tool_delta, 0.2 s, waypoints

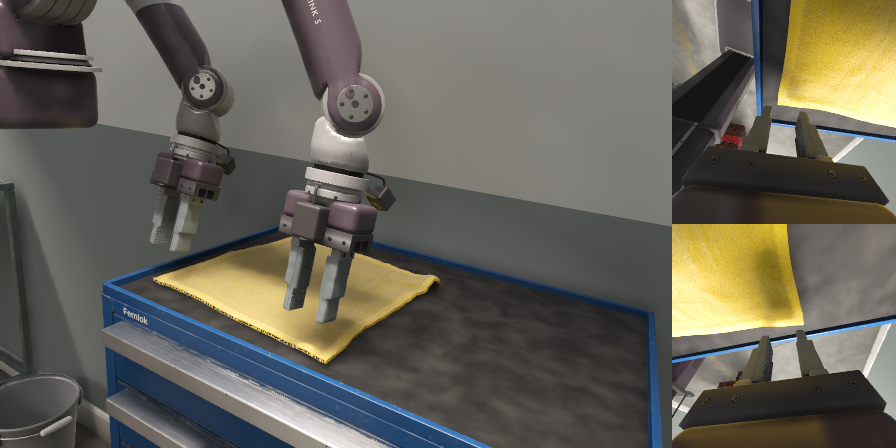R -10 243 505, -13 98 -17, 83 2 -56, 35. L -225 241 682, -19 95 -24, 83 2 -56, 35. Camera 307, 2 28 96, 100 -8 0

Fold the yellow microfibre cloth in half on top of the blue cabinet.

R498505507501501506500 L494507507501500506500
